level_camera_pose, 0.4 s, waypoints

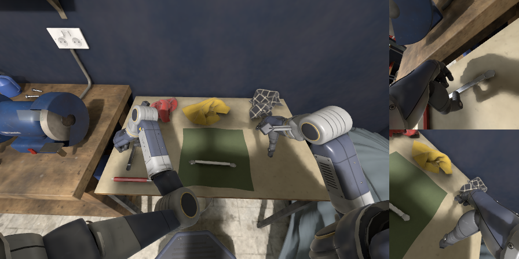R 253 455 332, 0 100 0, -5 0 100, 96, tips 15 -12 123, 21 106 124, 4 106 125, -13 107 122, -28 104 102. L -279 569 379, -1 100 0, 100 1 -1, 16, tips 17 -25 106, 17 -69 108, 6 -43 74, -10 -40 66, -21 -40 59. Base. Head -3 50. Camera 1400, 0 77 64, 100 0 0
R563614333500600500495500600096t500500500i500500500m500500500r500500500l500500500 L430642345499600500600501499016t500500500i500500500m500500500r500500500l500500500 B500500500 E500500

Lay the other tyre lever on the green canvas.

L431651344499600500600501499016r500500499l499500500
